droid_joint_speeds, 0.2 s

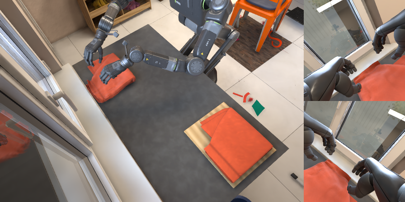R joints 70 31 -60 88 32 -49 46, 689 -92 126, 35 22 -91, 90 19 39, 40, tips 15 19 124, 21 74 125, 4 74 125, -12 75 122, -28 78 109. L joints 63 20 -47 86 24 -56 38, 689 50 125, 35 -22 -91, -90 19 -39, 39, tips 15 -21 124, 21 -74 125, 4 -75 125, -13 -75 122, -28 -77 109. Torso joints 187. Base. Camera 862 778 1009, -25 -44 -86, -79 61 -8

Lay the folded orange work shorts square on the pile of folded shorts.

[-0.06, 0.24, 0.01, 0.45, 0.09, -0.35, 0.12, 0.59, 0.000, 0.000, 0.000, 0.000, 0.000, 0.000, 0.000, 0.000, 0.000, 0.000, 0.000, 0.000, 0.000, 0.000, 0.000, -0.07, 0.09, -0.05, 0.42, -0.03, -0.48, 0.16, 0.58, 0.000, 0.000, 0.000, 0.000, -0.006, -0.001, 0.000, 0.000, 0.000, 0.000, 0.000, 0.000, 0.000, 0.000, 0.000, 0.001, 0.000, 0.000, 0.00]
